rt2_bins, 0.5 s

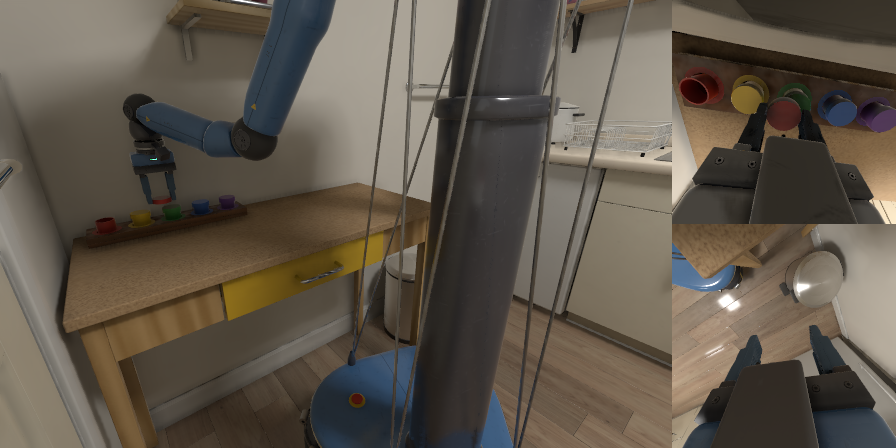R 382 -330 820, 10 0 -99, 99 -1 10, 70. L 395 599 851, 7 2 -100, 29 -96 1, 47. Base. Camera -542 400 1078, 89 -29 -36, -31 -95 -2

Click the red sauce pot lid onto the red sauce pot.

0 128 128 128 128 128 128 65 106 201 129 128 128 128 145 128 128 128
